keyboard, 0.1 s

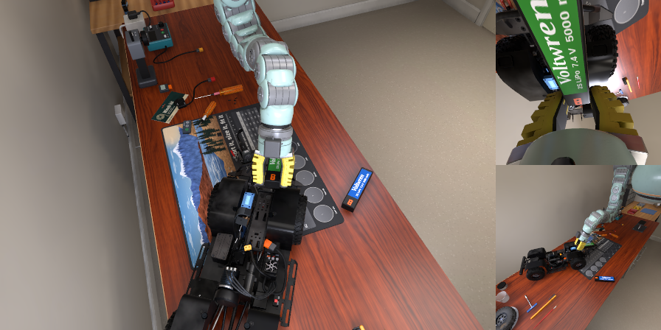R 20 605 430, -8 87 -49, 99 -1 -17, 31. Camera 792, -5 79 61, 100 6 0

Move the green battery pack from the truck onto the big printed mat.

> d8 f5 w21 q1 x27
